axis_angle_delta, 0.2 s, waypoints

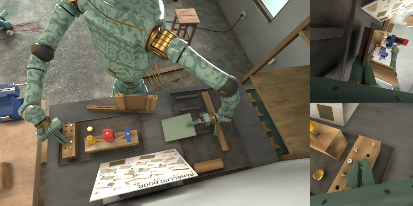R 589 36 80, 13 70 -70, 98 -18 0, 6. L 129 532 72, 65 -66 -38, 26 -28 93, 3. Base. Camera 532 439 961, -41 -15 -90, -54 83 11

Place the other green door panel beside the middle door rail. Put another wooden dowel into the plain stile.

right position: 0.0 0.1 1.6; gripper: 0.0
left position: 0.0 -0.1 1.6; rotation: -0.67 -0.75 -0.01 0.3; gripper: 0.0
base: 0.0 0.0 0.0
